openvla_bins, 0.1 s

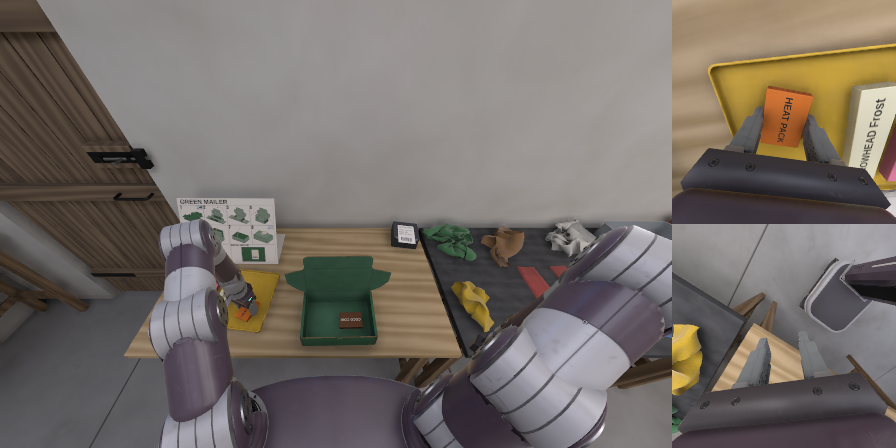R 378 386 605, -1 73 68, -69 49 -53, 40. L -340 323 859, 0 73 69, -92 -27 29, 54. Base. Camera 845, 0 -73 -69

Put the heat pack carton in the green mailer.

128 128 128 128 128 128 109 128 124 124 128 128 128 141 128 128 128
